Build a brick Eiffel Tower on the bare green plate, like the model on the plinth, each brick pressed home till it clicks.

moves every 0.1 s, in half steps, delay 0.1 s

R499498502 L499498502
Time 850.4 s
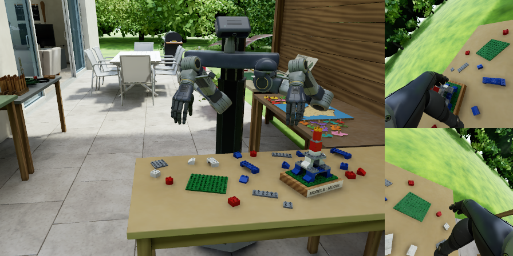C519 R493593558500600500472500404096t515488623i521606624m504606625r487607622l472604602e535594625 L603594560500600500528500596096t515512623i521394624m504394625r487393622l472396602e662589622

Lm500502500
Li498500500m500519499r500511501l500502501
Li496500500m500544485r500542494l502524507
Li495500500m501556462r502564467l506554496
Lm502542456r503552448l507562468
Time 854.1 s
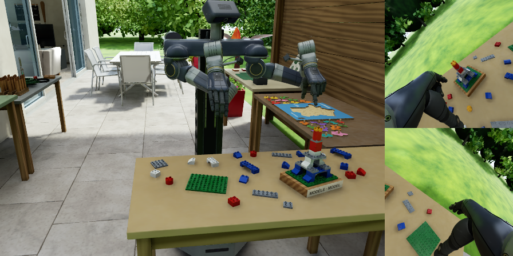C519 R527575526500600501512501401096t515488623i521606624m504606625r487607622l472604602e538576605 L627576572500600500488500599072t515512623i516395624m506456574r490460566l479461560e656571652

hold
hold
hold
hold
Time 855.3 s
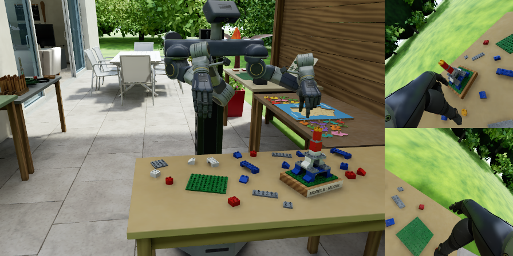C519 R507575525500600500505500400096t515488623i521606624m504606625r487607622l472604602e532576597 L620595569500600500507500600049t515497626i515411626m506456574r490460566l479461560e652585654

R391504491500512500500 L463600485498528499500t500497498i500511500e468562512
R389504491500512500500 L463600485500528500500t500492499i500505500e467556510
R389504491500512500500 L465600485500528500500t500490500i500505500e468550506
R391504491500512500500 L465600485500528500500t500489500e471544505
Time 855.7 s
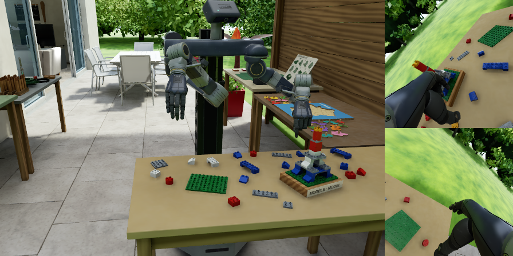C519 R483577523500600500496500400096t515488623i521606624m504606625r487607622l472604602e523575588 L613618565500600500528500596037t515490624i515421625m506456574r490460566l479461560e645597657

R391502491500512500500 L469594487498526499500t500498500i500505500e471538503
R391502491500512500500 L472586488498522499500t500499500i500501500e474532501
R391504491500510500500 L481570493500514500500i500501500e478524501
R389504491497510501500 L486550497500508500500t500493499i500506499m500500499r500500499l500500499e485516501
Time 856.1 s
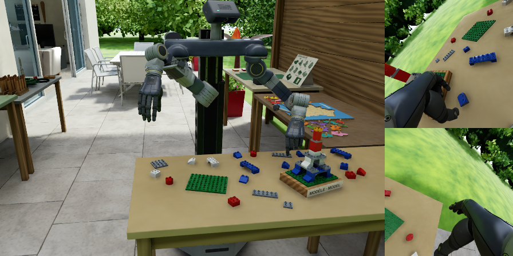C519 R459578520500600501488501401096t515488623i521606624m504606625r487607622l472604602e510571579 L607637562500600500543500590031t515486625i515424625m506456574r490460566l479461560e640604657

R389504491497512501500 L494526500t500497500i500499500m500500501r501500500l500500499
R391504491500512500500 L499510502t500496500i500503500m500500499
R391504491500512500500e428482477 L499504502t499500500i500496500m500500501r500500501l500500501
R393504492499512502500e430482482 Ll500500501
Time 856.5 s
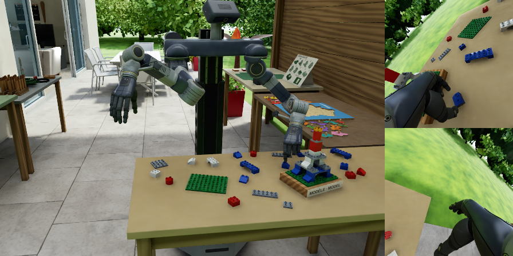C519 R438579518500600500480500402096t515488623i521606624m504606625r487607622l472604602e498569575 L606641562500600500545500590026t515482624i515426625m506456574r491460566l479461559e638605658

R399504492497512501500e431484486 Lt500501500
R407502493498510499500e433484491
R427502496500508500500e446488496
R450500497499506502500e463490497
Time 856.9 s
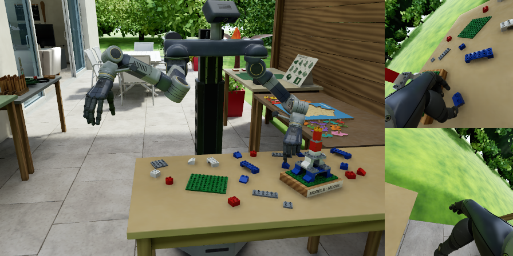C519 R415580516501600500472501404096t515488623i521606624m504606625r487607622l472604602e480564571 L606641562500600500544500590028t515483624i515424625m506456575r490460566l478461560e638605658

R475500500
hold
hold
hold
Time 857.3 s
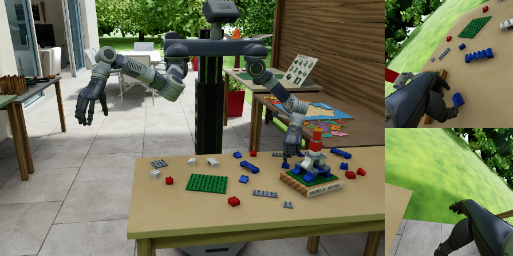C519 R412580516500600500470500404096t515488623i521606624m504606625r487607622l472604602e477564571 L606641562500600500544500590028t515483624i515423625m506456575r490460566l478461560e638605658

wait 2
R499498504
hold
R501498504 L501498504
hold
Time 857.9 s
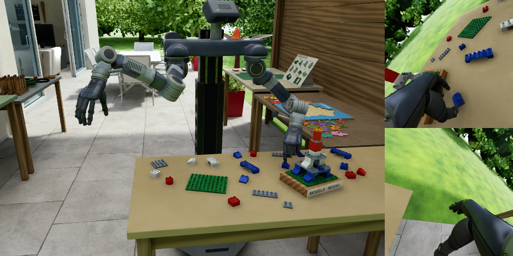C519 R412580516500600500470500404096t515488623i521606624m504606625r487607622l472604602e477564571 L606641562500600500544500590028t515483624i515423625m506456575r490460566l478461560e638605658

hold
hold
L500512500
L500524500
R499498502 L500530500
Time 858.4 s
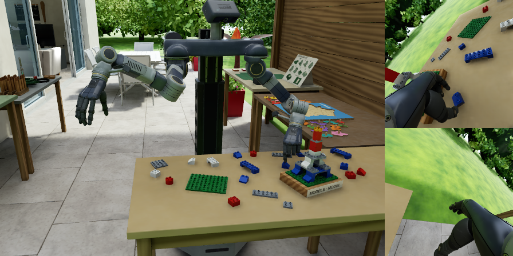C519 R412580516500600500470500404096t515488623i521606624m504606625r487607622l472604602e478564571 L606643562500600500544500590028t515483624i515423625m506456575r490460566l478461560e637606659

L500532500
L499528502
L501522503
L501516503
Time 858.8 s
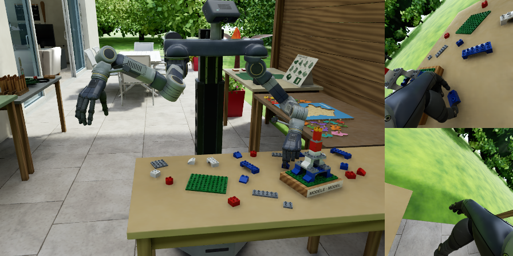C519 R412580516500600500470500404096t515488623i521606624m504606625r487607622l472604602e478564571 L606649562500600500544500590028t515483624i515423625m506456575r490460566l478461560e635608659

L499512502
hold
L499510502
hold
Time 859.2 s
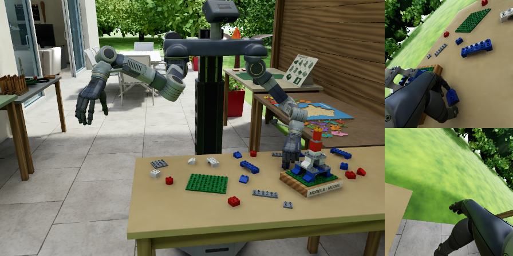C519 R412580516500600500470500404096t515488623i521606624m504606625r487607622l472604602e478564571 L606650562500600500544500590029t515484624i515424625m506456575r490460566l478461560e635609660

Lt500499500i499500501
hold
hold
L501498504
L501488503t501495500i500504500
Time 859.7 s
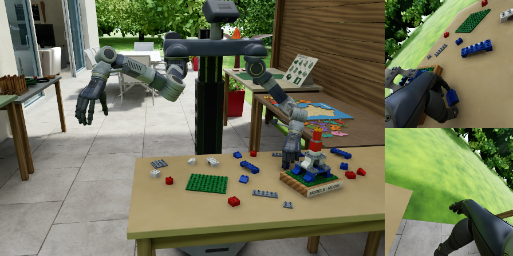C519 R412580516500600500470500404096t515488623i521606624m504606625r487607622l472604602e478564571 L606650562500600500544500590028t515483624i514424626m506456575r490460566l478461560e635609660

L501488503t500488500i500511500
L499492502t501495500i501507499m500500499r500500499l500500499
Lt500499500i500504500
Lt500499500i500504499
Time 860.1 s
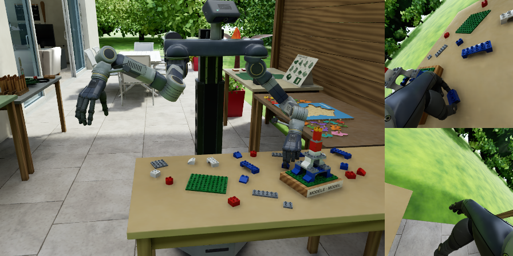C519 R412580516500600500470500404096t515488623i521606624m504606625r487607622l472604602e478564571 L606649562500600500544500590018t515477624i515431625m506456574r490460566l478461559e635608659

Lt500493499i501509499m500500499r500500499l501500499
Lt501487497i502514496m500500497r500500497l501500497
L499498502t501486496i502514496m500500497
Lt501485497i502515496m500500497r500500497
